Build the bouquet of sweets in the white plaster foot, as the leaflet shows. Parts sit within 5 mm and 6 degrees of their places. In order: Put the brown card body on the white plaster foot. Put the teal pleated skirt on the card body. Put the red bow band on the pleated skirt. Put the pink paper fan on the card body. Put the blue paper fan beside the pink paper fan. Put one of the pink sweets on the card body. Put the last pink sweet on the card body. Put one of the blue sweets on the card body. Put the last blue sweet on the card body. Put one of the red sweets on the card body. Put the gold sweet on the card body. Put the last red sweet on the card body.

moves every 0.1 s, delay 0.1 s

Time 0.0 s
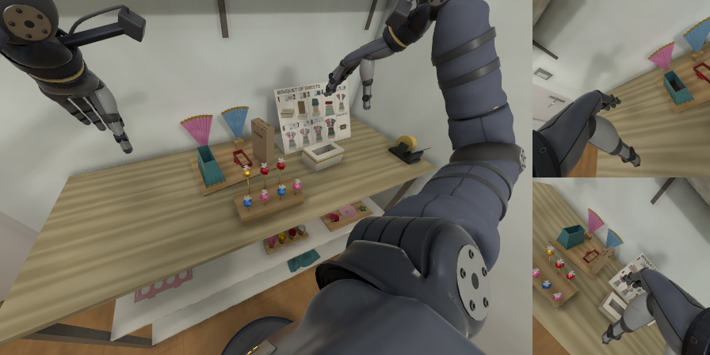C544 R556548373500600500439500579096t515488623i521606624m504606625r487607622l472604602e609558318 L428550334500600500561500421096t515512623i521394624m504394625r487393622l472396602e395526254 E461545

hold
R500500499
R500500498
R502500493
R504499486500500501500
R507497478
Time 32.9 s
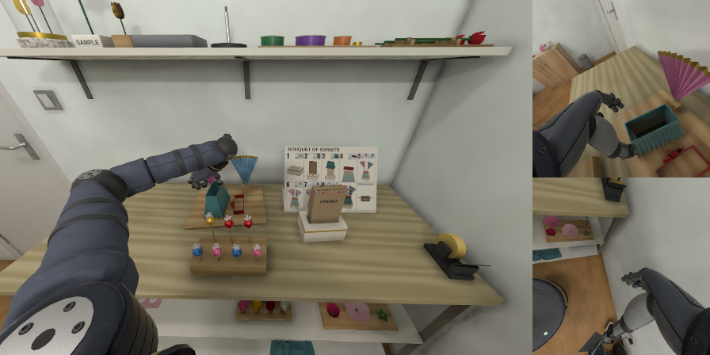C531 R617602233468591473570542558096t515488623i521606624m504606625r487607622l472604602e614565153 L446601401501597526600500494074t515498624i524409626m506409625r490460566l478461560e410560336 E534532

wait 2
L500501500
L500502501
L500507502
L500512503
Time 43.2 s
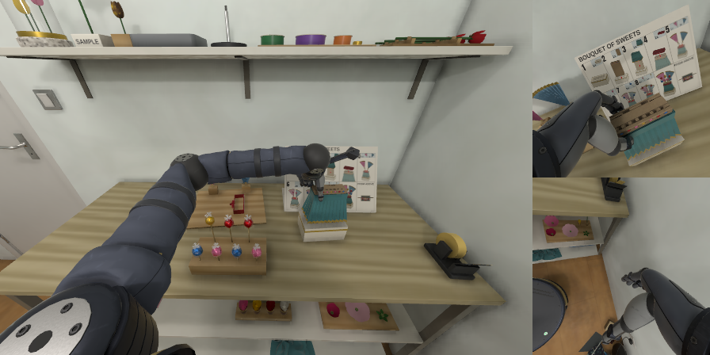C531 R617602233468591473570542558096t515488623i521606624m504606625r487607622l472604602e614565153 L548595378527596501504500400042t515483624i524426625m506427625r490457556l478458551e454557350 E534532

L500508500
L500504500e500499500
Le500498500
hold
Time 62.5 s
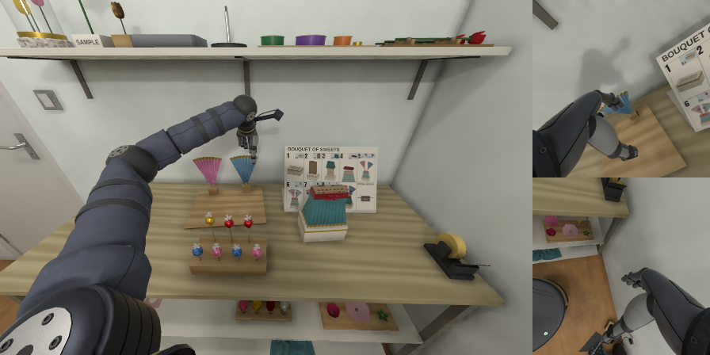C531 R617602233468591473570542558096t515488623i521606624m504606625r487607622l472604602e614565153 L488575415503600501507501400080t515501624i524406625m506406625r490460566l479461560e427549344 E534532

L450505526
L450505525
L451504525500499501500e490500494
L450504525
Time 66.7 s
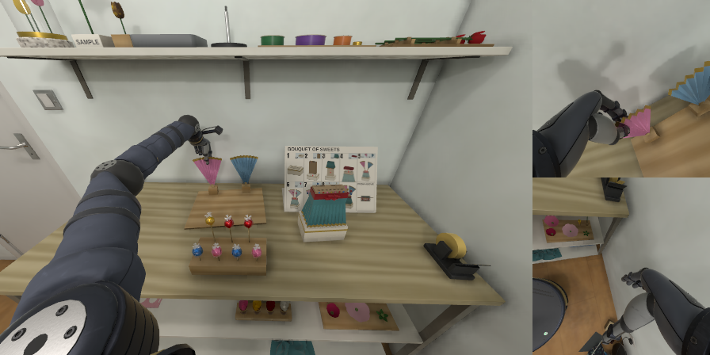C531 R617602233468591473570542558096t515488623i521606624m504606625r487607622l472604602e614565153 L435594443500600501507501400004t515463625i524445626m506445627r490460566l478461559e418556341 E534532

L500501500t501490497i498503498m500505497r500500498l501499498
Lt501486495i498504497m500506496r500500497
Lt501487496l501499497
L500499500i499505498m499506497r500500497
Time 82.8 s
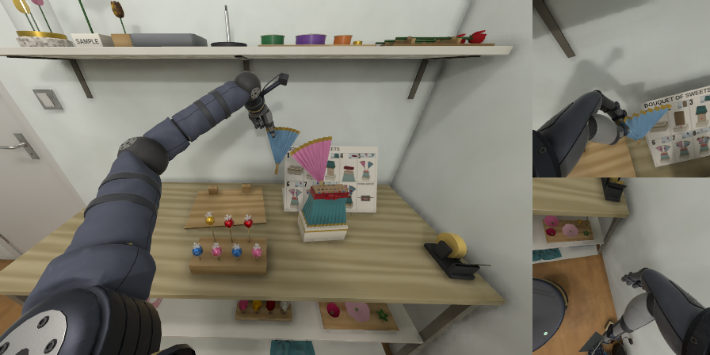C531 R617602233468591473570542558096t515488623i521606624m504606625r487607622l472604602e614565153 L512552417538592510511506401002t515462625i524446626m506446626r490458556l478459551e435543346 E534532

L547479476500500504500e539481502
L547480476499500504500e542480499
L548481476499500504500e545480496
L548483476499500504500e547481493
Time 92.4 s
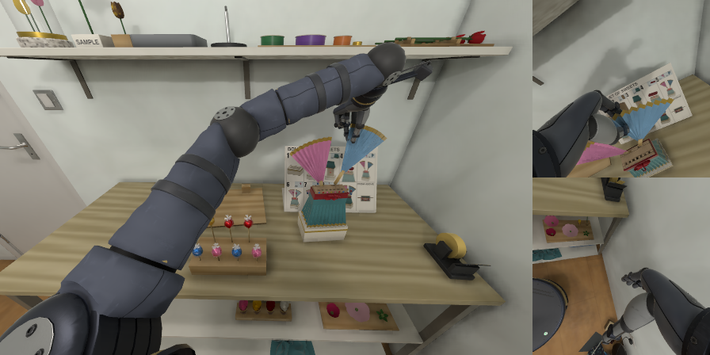C531 R617602233468591473570542558096t515488623i521606624m504606625r487607622l472604602e614565153 L568546383516598508504508400001t515462625i524446626m506446626r490457556l478459551e486528338 E534532

L498505500
L497505500
L497505500
L498505500
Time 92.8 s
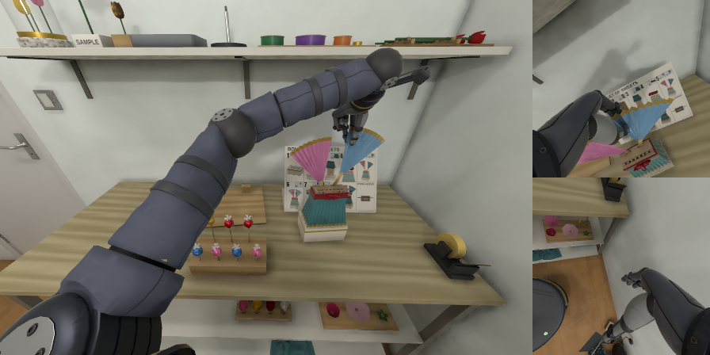C531 R617602233468591473570542558096t515488623i521606624m504606625r487607622l472604602e614565153 L567548383516598509504508400001t515462625i524446626m506446626r490457556l478459551e485529339 E534532

L499504500
hold
L499501500
hold
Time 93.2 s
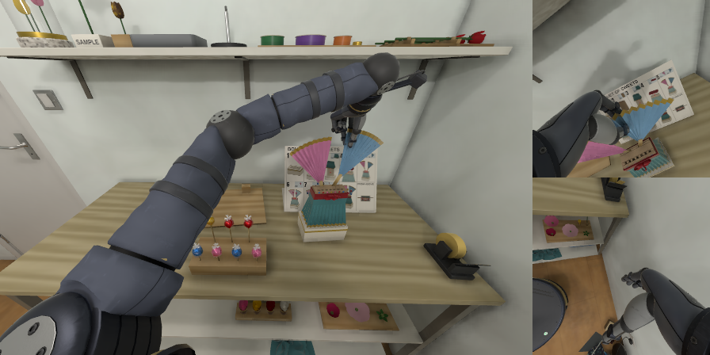C531 R617602233468591473570542558096t515488623i521606624m504606625r487607622l472604602e614565153 L567550383516598509504508400001t515462625i524446626m506446626r490457556l478459551e484530339 E534532

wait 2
L500500500
L500501500
L500503499
L500505499500500501500
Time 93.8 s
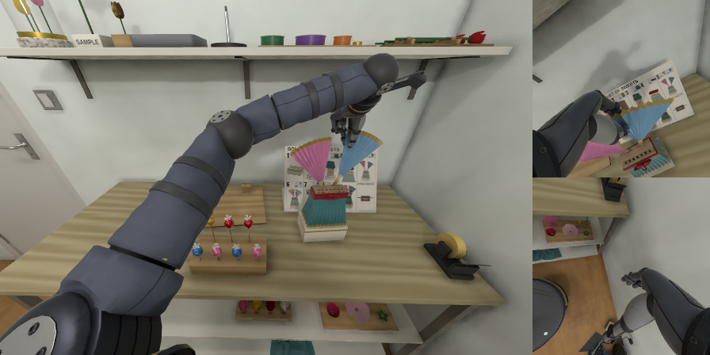C531 R617602233468591473570542558096t515488623i521606624m504606625r487607622l472604602e614565153 L566550383516598509504508400001t515462625i524446626m506446626r490457556l478459551e484530340 E534532

L500507500500499502500
L499509500500499502500
L499509499500500502500t503487496m499508496
L499508500
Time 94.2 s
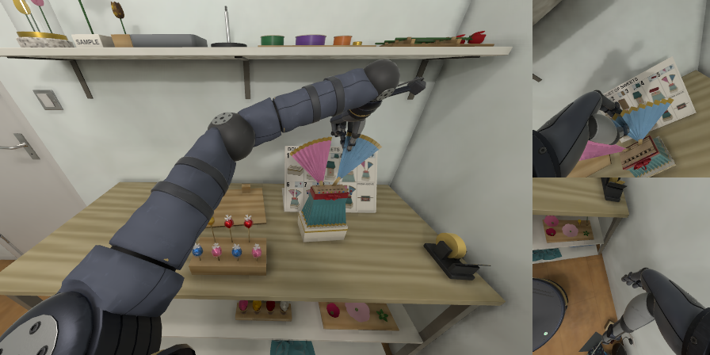C531 R617602233468591473570542558096t515488623i521606624m504606625r487607622l472604602e614565153 L566553383513599509504508400001t515462625i524446626m506446626r490457556l478459551e484531340 E534532

L499506500500500501500
L499504500i498506497m500507496
L499502500
L499501500
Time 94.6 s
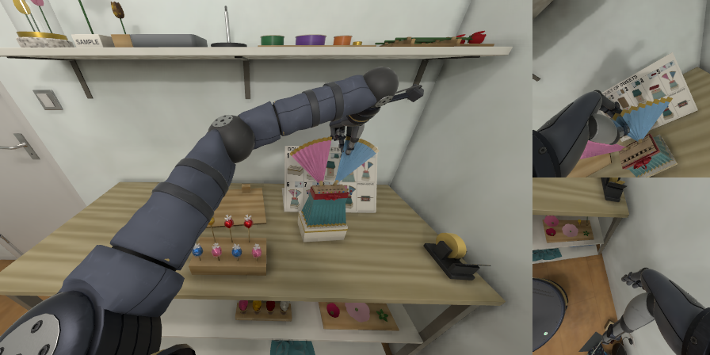C531 R617602233468591473570542558096t515488623i521606624m504606625r487607622l472604602e614565153 L566556382512599509504508400001t515462625i524446626m506447626r490457556l478459551e484533340 E534532

hold
hold
Lt501490497i499505499m499505498
Lt500497499i500502499m500502499
L500500500t500501500i500499500m500499500
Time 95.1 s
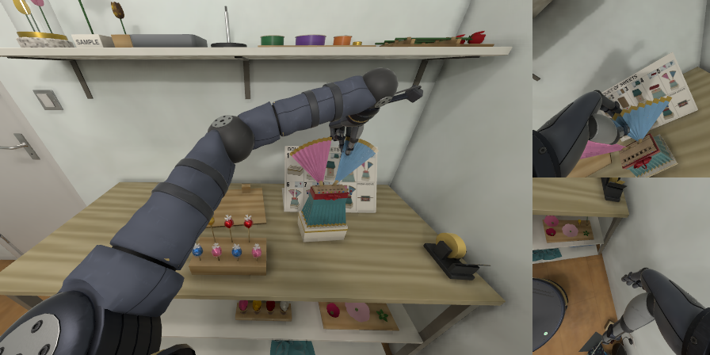C531 R617602233468591473570542558096t515488623i521606624m504606625r487607622l472604602e614565153 L566556382512599509504508400001t516462625i524445625m507447626r490457556l478459551e484533341 E534532

Lt500502500i500498500m500498500
Lt500503500i500497500m500497500
Lt500504500i500496500m500496500
Lt500508500i500491500m500490500r500501502l500501501
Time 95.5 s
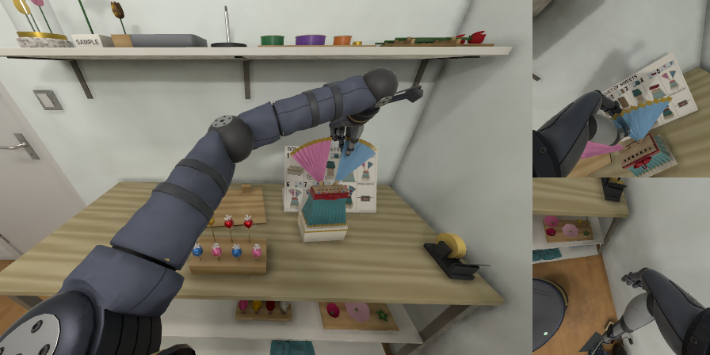C531 R617602233468591473570542558096t515488623i521606624m504606625r487607622l472604602e614565153 L566556382512599509504508400006t515465625i524443626m507444626r490457556l478459551e484533341 E534532

Li500493500r500502506l500502505
Lt500504500r500501504l500501504
Lm499498499l500501503
Lr500500502l500500502
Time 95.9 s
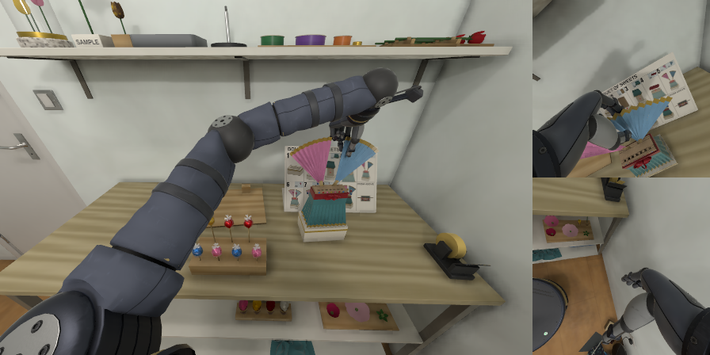C531 R617602233468591473570542558096t515488623i521606624m504606625r487607622l472604602e614565153 L566556382512599509504508400022t515472625i524435625m507435626r490459561l478460555e484533341 E534532

hold
Ll501500502
Lr500500502
Ll500500502
Lr500500502l500500502
hold
Lr500501501
L500499500r500501501
L500497500
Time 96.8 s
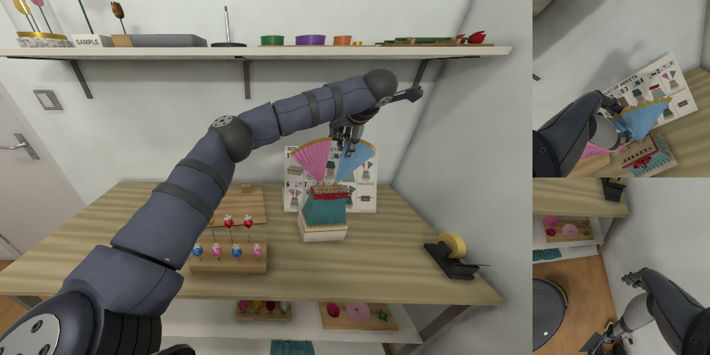C531 R617602233468591473570542558096t515488623i521606624m504606625r487607622l472604602e614565153 L566556382512599509504508400023t515472625i524435625m506434625r490459565l478461559e484533341 E534532

L499491499
L498485498
L497477497
L497472497
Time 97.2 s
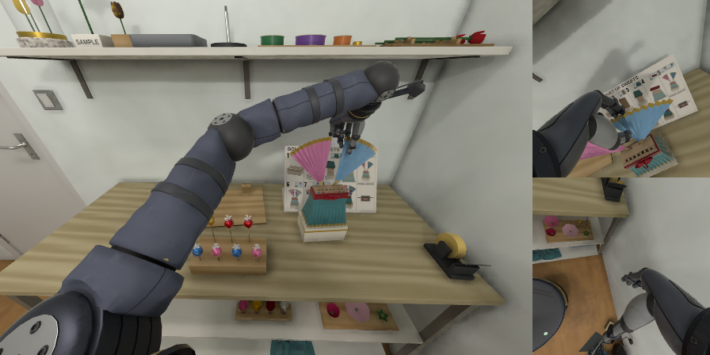C531 R617602233468591473570542558096t515488623i521606624m504606625r487607622l472604602e614565153 L565552382512599509504508400023t515472625i524435625m506434625r490460566l478461560e484531340 E534532

L496469494e502482491
L496470489e501481491
L495473480
L496479470
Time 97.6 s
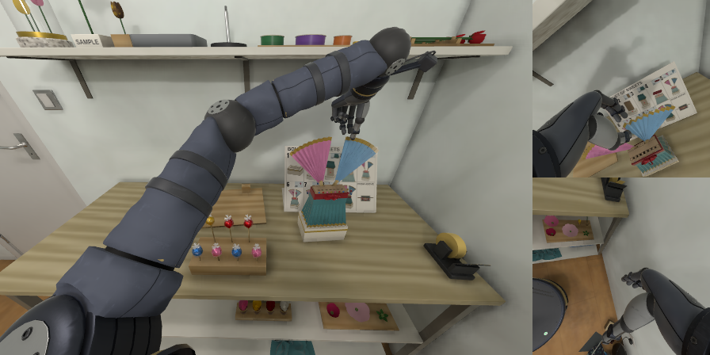C531 R617602233468591473570542558096t515488623i521606624m504606625r487607622l472604602e614565153 L564540379512599509504508400023t515472625i524435625m506434625r490460566l478461560e485524336 E534532

L497486462
L499492458e495487494
L500495463e495483491
L500497472e496484491
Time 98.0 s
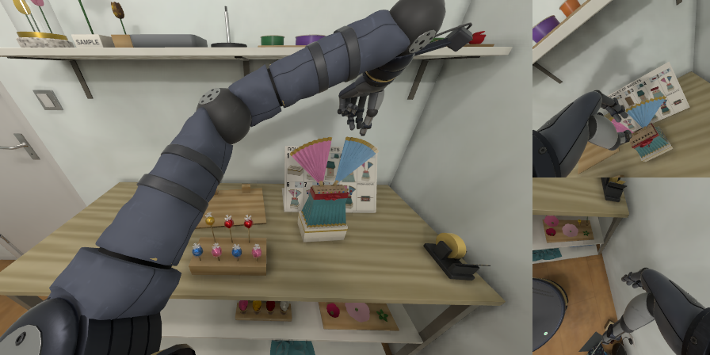C531 R617602233468591473570542558096t515488623i521606624m504606625r487607622l472604602e614565153 L562533364512599509504509400023t515472625i524435625m506434625r490460566l478461560e483519334 E534532

L500498483e498488493
L500499493e499492495
L500500498e499496497
hold
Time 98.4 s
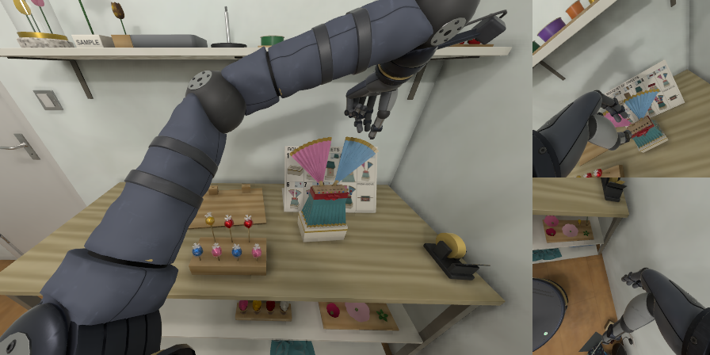C531 R617602233468591473570542558096t515488623i521606624m504606625r487607622l472604602e614565153 L562532356512599509504509400023t515472625i524435625m506434625r490460566l478461560e481514331 E534532

hold
hold
R500499500 L500499500
R500496500e500497500 L500496500e500496500
R500491500e500492500 L500491500e500491501
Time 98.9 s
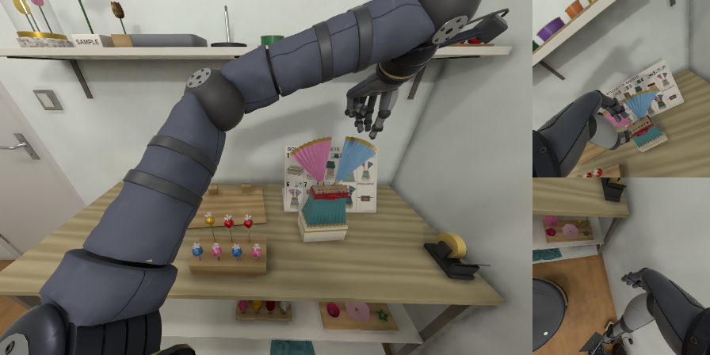C531 R617602233468591473570542558096t515488623i521606624m504606625r487607622l472604602e614565153 L562532356512599509504508400023t515472625i524435625m506434625r490460566l478461560e481513331 E534532

R500487500e500487500 L499487500e500487501
R499483500e500483500 L499484500e500483500
R499479500e500480500 L499479500e500480499
R500476500e501479501 L500475500e501478498
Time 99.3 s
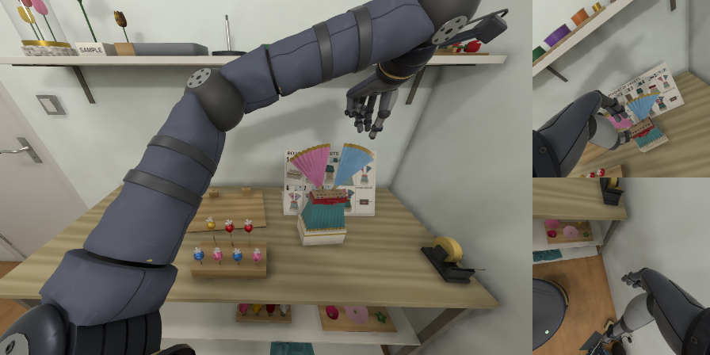C531 R617602233468591473570542558096t515488623i521606624m504606625r487607622l472604602e614566153 L562532356512599509504508400023t515472625i524435625m506434625r490460566l478461560e481514331 E534532

R500476500e501479501 L500475500e502479498
R500479500e500480501 L500479500e501481500
R500480500e500480500 L500480500e500480500
R500481500e500480500 L500481500e500480501
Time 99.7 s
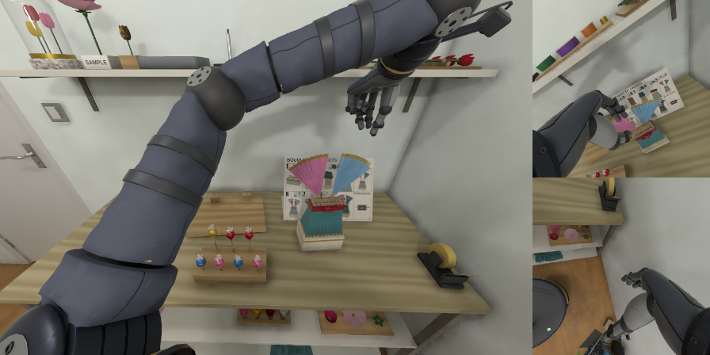C531 R617600233468591473570542558096t515488623i521606624m504606625r487607622l472604602e614566153 L562531356512599509504508400023t515472625i524435625m506434625r490460566l478461560e481514331 E534532

R500479500e500479500 L500479500e500479500
R500479500e500479500 L499480500e500479500
R500480500e500480500 L499480500e500480500
R500480500e500481500 L500480500e500480500
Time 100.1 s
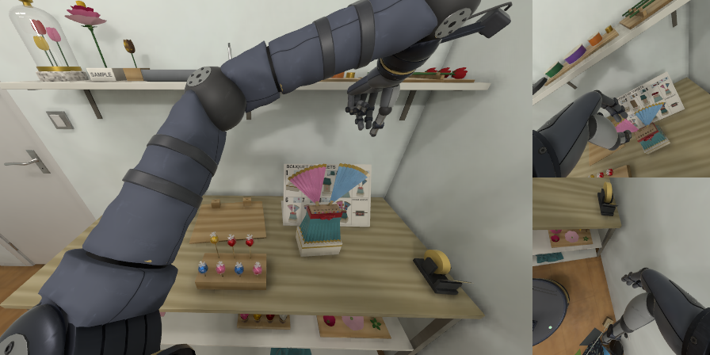C531 R617600233468591473570542558096t515488623i521606624m504606625r487607622l472604602e614566153 L562531356512599509504508400023t515472625i524435625m506434625r490460566l478461560e481514331 E534532

R500480500e500480500 L500480500e500480500
R500480500e500480500 L500480500e500480500
R499481500e500480500 L500481500e500480500
R499479500e500480500 L500479500e500480500
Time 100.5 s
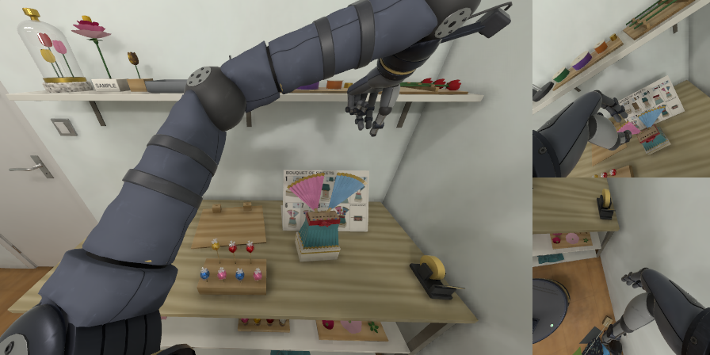C531 R617600233468591473570542558096t515488623i521606624m504606625r487607622l472604602e614566153 L562531356512599509504508400023t515472625i524435625m506434625r490460566l478461560e481514330 E534532

R500479500e500480500 L499479500e500480500
R500480500e500480500 L499480500e500480500
R500481500e500480500 L500481500e500481500
R500481500e500481500 L500482500e500481500
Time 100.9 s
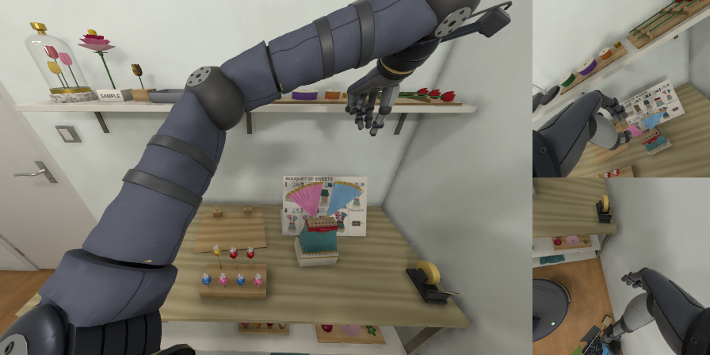C531 R617600233468591473570542558096t515488623i521606624m504606625r487607622l472604602e614566153 L562530356512599509504508400023t515472625i524435625m506434625r490460566l478461560e481514330 E534532

R500482500e500482500 L500482500e500481501
R500479500e500480500 L500479500e500479500
R499478500e500478500 L500479500e500479500
R499480499e500479500 L499480500e500480500
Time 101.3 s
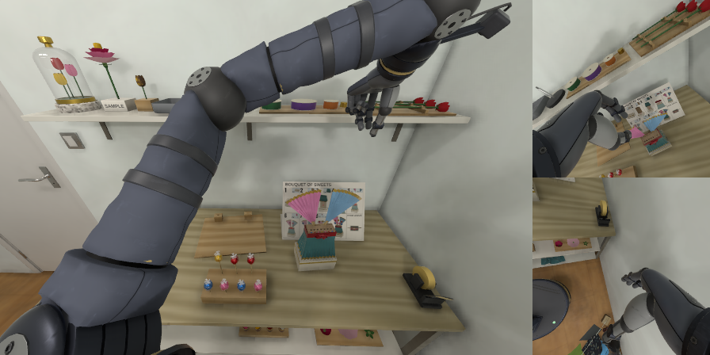C531 R617600233468591473570542558096t515488623i521606624m504606625r487607622l472604602e614566153 L562531356512599509504508400023t515472625i524435625m506434625r490460566l478461560e481514331 E534532

R500480500e500481500 L499480500e500481500
R500481500e500481500 L500481500e500481500
R500481500e500480500 L500480500e501480500
R500480500e500480500 L500480500e500480500
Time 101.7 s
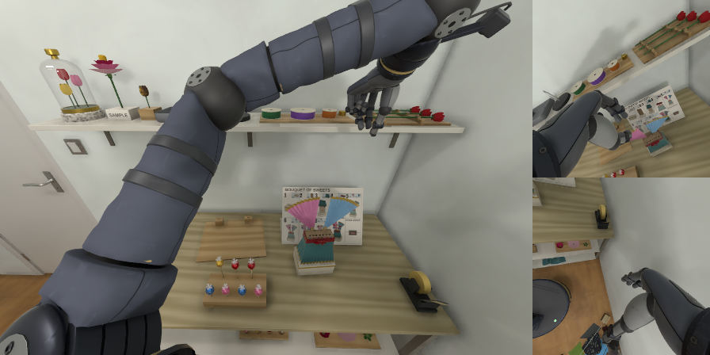C531 R617600233468591473570542558096t515488623i521606624m504606625r487607622l472604602e614566153 L562531356512599509504508400023t515472625i524435625m506434625r490460566l478461560e481514331 E534532

R500480500e500480500 L500480500e500480500
R499482500e500481500 L500482500e500481501
R499487500e499481499 L499486500e499482503
R500491500e499487499 L499491500e499488502
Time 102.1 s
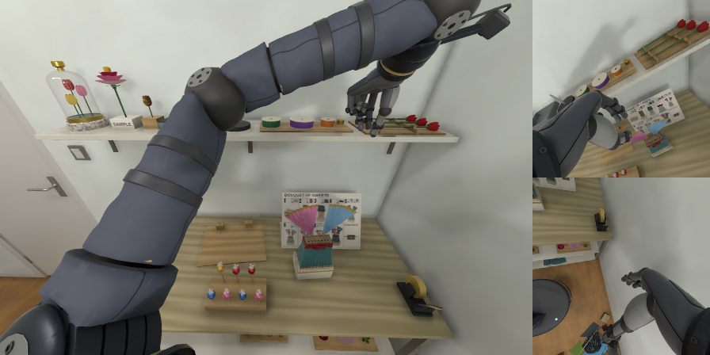C531 R617601233468591473570542558096t515488623i521606624m504606625r487607622l472604602e614566153 L562531356512599509504508400023t515472625i524435625m506434625r490460566l478461560e481514331 E534532

Le500495501
R500498500
hold
hold
hold
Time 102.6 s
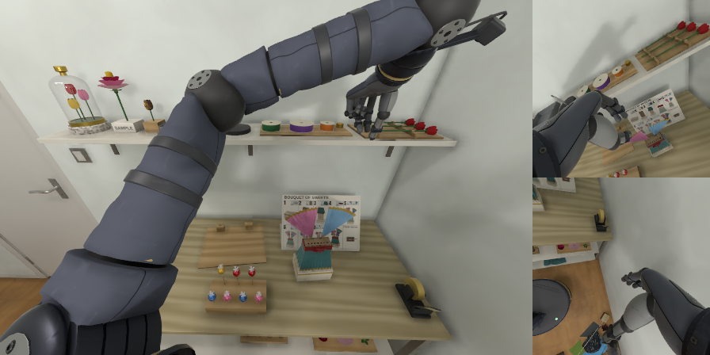C531 R617602233468591473570542558096t515488623i521606624m504606625r487607622l472604602e614565153 L562533356512599509504508400023t515472625i524435625m506434625r490460566l478461560e481514331 E534532

L498500499500501501500t500501499i500499500m500499500
L496503499t500509499i500490500m500491500
L491510498499504502500t500510500i500489500m500489500
L485518497498507504500
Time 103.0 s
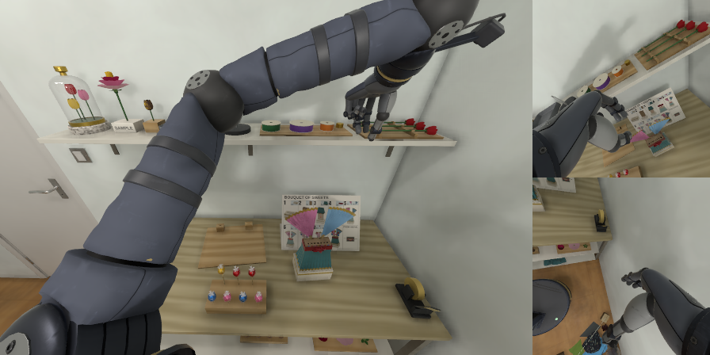C531 R617602233468591473570542558096t515488623i521606624m504606625r487607622l472604602e614565153 L561534356511599509503508400032t515477624i524430626m506429625r490460566l478461560e480514332 E534532

L477528495498511507500t500504500
L471535493498514509500
L468540492498516510500e465516515
L468542492498516510500e465517513
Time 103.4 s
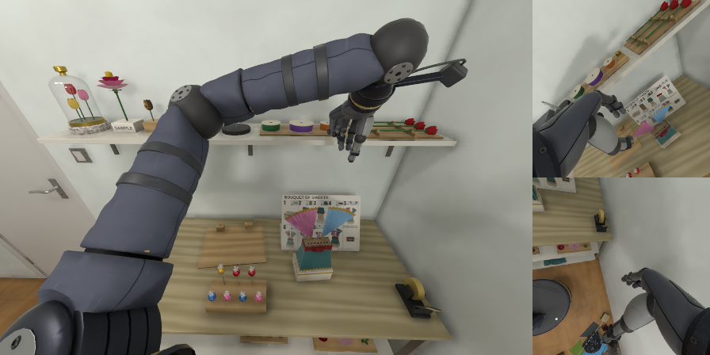C531 R617602233468591473570542558096t515488623i521606624m504606625r487607622l472604602e614565153 L551547353501600505484505401044t515482624i524424625m506423625r490460566l478461560e470519338 E534532

L469544491498516510500e467519512
L471546491498516510500e470521510
L473546492499516510500e471522509
L474547492499517510500e474522507
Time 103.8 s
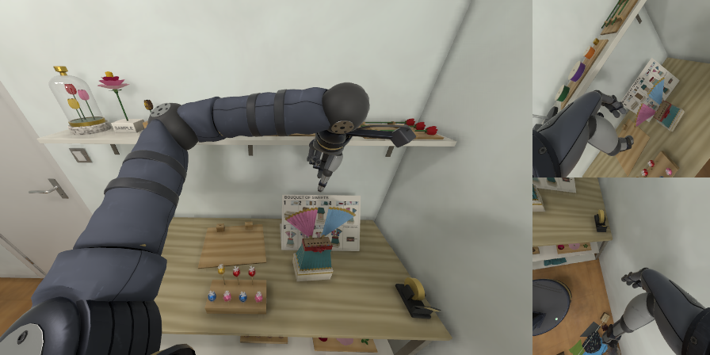C531 R617602233468591473570542558096t515488623i521606624m504606625r487607622l472604602e614565153 L537566350488599505460500408044t515483624i524424625m506423625r490460566l478461560e456527344 E534532

L475548491499517510500e477520505
L476549491500516510500
L478549490501516509500
L479551490501516509500
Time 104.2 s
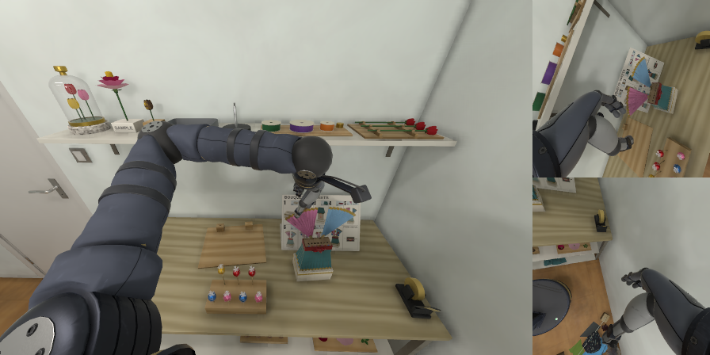C531 R617602233468591473570542558096t515488623i521606624m504606625r487607622l472604602e614565153 L526587346475596510440493421044t515483624i524424625m506423625r490460566l478461560e446536346 E534532

L481551489501516510500
L483552488502516510500e494519503
L485552488502516510500e498518503
L486552487503516510500e502520504
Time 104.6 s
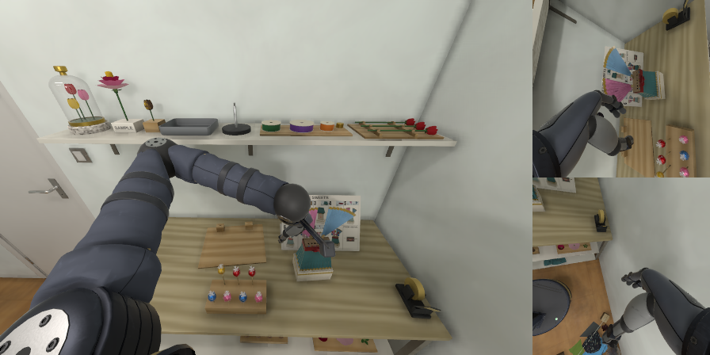C531 R617602233468591473570542558096t515488623i521606624m504606625r487607622l472604602e614565153 L517609342465592520424485437044t515483624i524424625m506423625r490460566l478461560e442546348 E534532

R500500500 L488553485503516510500e507522505
L489553483503515510500e514522505
L490553483504515510500e520525504
Re500501499 L492553482505515510500e524528503
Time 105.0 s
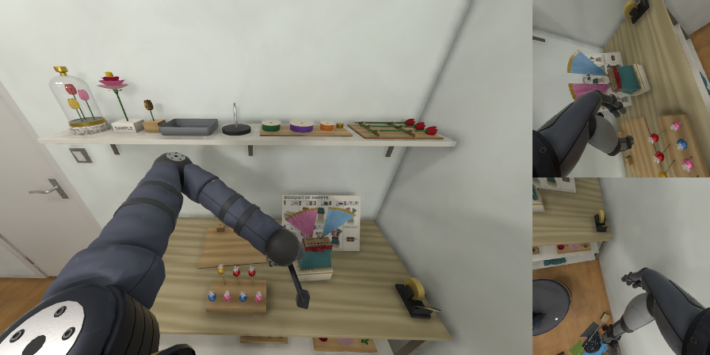C531 R617602233468591473570542558096t515488623i521606624m504606625r487607622l472604602e614565153 L512632336458584533414475455044t515483624i524424625m506423625r490460566l478461560e445556349 E534532

L493553480504515510500e530530501
L495552478504514511500
L496550478505514511500e531542495
L496547478505513510500e525546491
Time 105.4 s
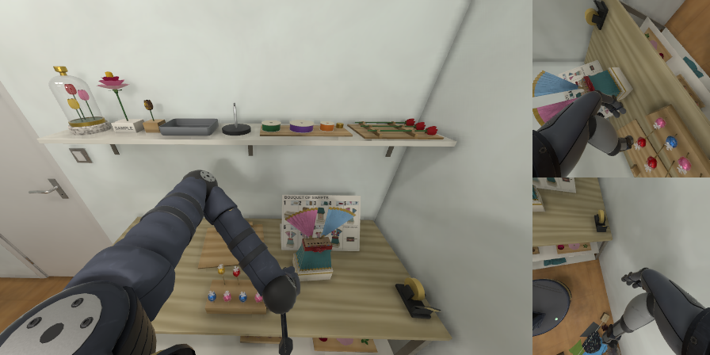C531 R617602233468591473570542558096t515488623i521606624m504606625r487607622l472604602e614566153 L509654328454574549411463472044t515483624i524424625m506423625r490460566l478461560e458568350 E534532

L497538481504510508500e515541490
L498528485503508506500e509533490
L498517491502505503500e504520493
L499508496501502501500e502509497
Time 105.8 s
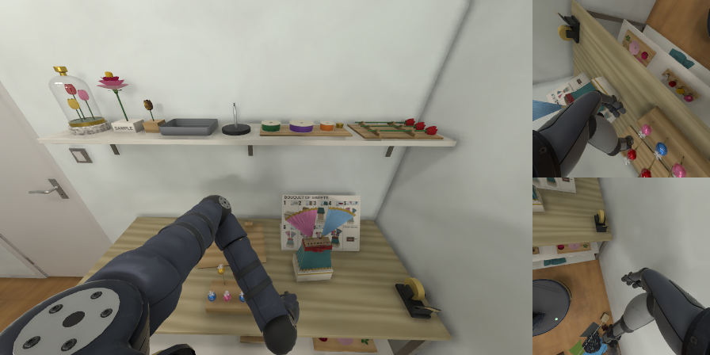C531 R617602233468591473570542558096t515488623i521606624m504606625r487607622l472604602e614565153 L507669321454566560413455482044t515483624i524424625m506423625r490460566l478461560e466586346 E534532

hold
hold
hold
hold
L499501500
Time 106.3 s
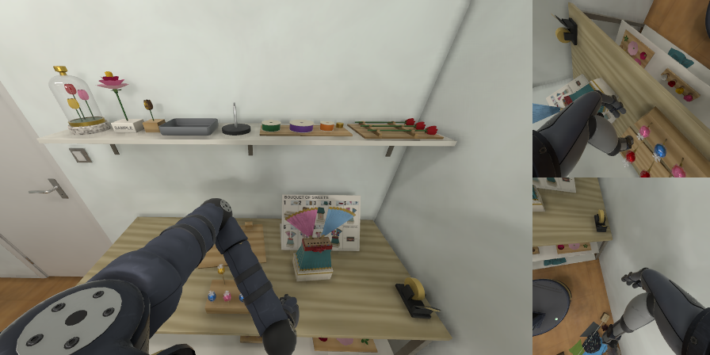C531 R617602233468591473570542558096t515488623i521606624m504606625r487607622l472604602e614565153 L507670321454565560413455483044t515483624i524424625m506423625r490460566l478461560e466588345 E534532

L498502501
L497505504
L495509508499500501500e487505499
L491514512e478509498
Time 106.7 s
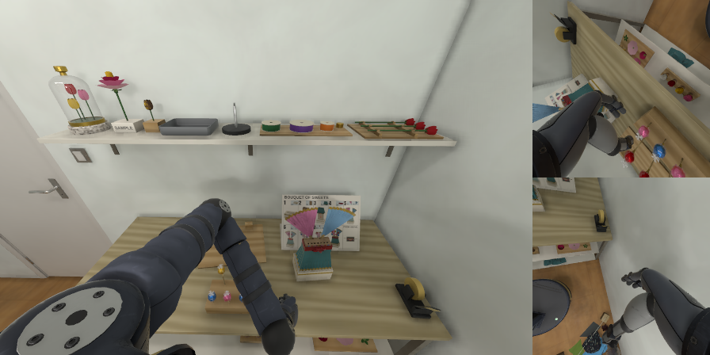C531 R617602233468591473570542558096t515488623i521606624m504606625r487607622l472604602e614565153 L507671322454565560413454483044t515483624i524424625m506423625r490460566l478461560e465588345 E534532

L488517515e477508498
L486519516e474509496
L486519517e474508496
L486518517
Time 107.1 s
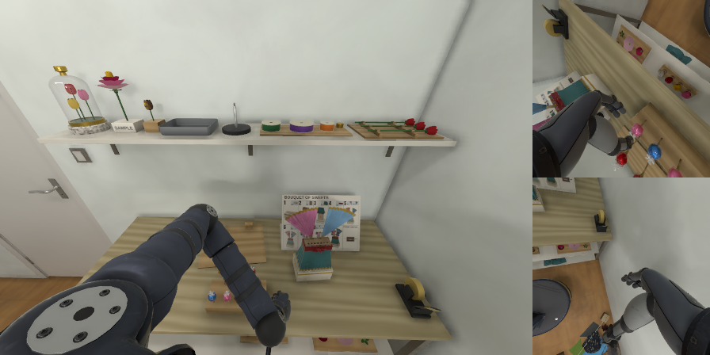C531 R617602233468591473570542558096t515488623i521606624m504606625r487607622l472604602e614566153 L502679328453565560413453483044t515483624i524424625m506423625r490460566l478461560e456592344 E534532

L487517516
L489516513e485504497
L491513511e483507495
L493509508e487505496
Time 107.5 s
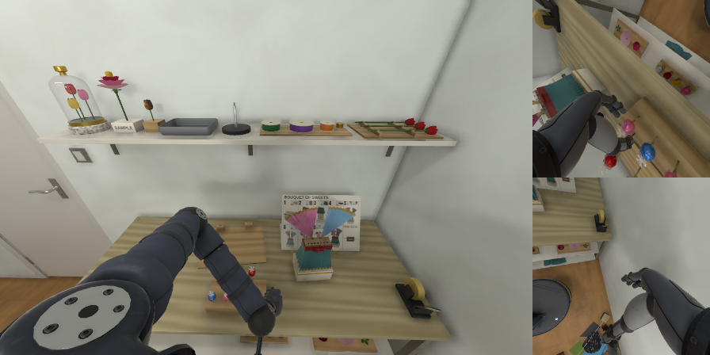C531 R617602233468591473570542558096t515488623i521606624m504606625r487607622l472604602e614565153 L497686335453565560413453483044t515483624i524424625m506423625r490460566l478461560e448594343 E534532

L495506506
L498503503
hold
hold
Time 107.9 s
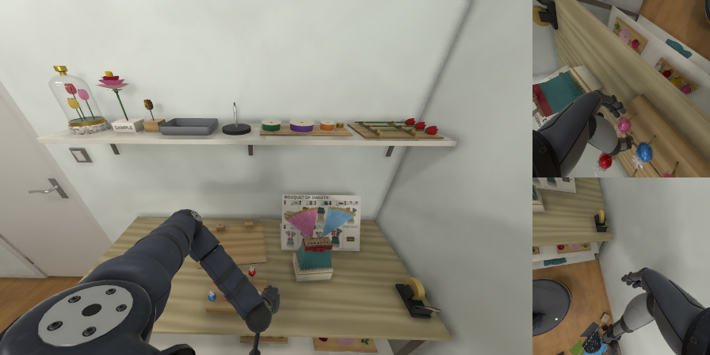C531 R617602233468591473570542558096t515488623i521606624m504606625r487607622l472604602e614565153 L495688337454565560413454483044t515483624i524424625m506423625r490460566l478461560e445595342 E534532

L500500500
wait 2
Lt500494500i500505500m500505500
L500500500
Li500505500
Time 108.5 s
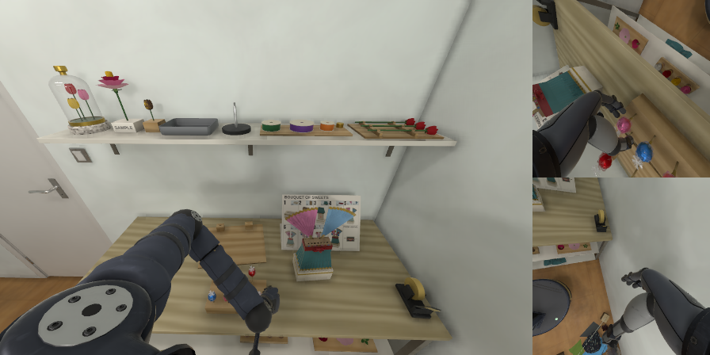C531 R617602233468591473570542558096t515488623i521606624m504606625r487607622l472604602e614565153 L495688337454565560413454483042t515482624i524425625m506424625r490460566l478461560e445595342 E534532

Lt500496500i500505500m500505500
Lt500496500i500505500
Li500505500m500505500
Lt500501500i500506500m501500500
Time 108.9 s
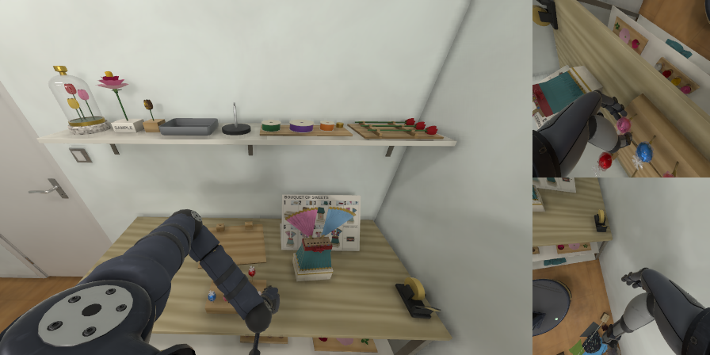C531 R617602233468591473570542558096t515488623i521606624m504606625r487607622l472604602e614565153 L495688337454565560413454483030t515476624i524432626m506430625r490460566l478461560e445595342 E534532

Lt500499500i500501500m500501500
Lt500490498i499503499m500504499r500500499l501500499
Lt501481495i499506497m500508497r500500497l501500497
Lt501484496i499507498
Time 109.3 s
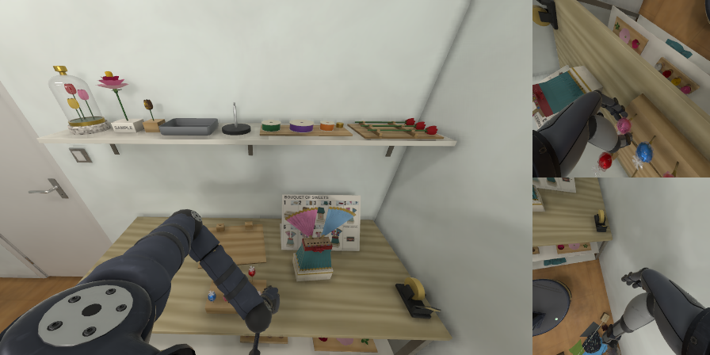C531 R617602233468591473570542558096t515488623i521606624m504606625r487607622l472604602e614565153 L495688337454565560413454483028t515476625i524434626m506431625r490460566l479461559e445595342 E534532

L499499500t501485496i499508498m500508497r500500497
L500494500r500500497l500500498
L500488500t501484496l500500498
L500481500i499508498r500500497l500499498
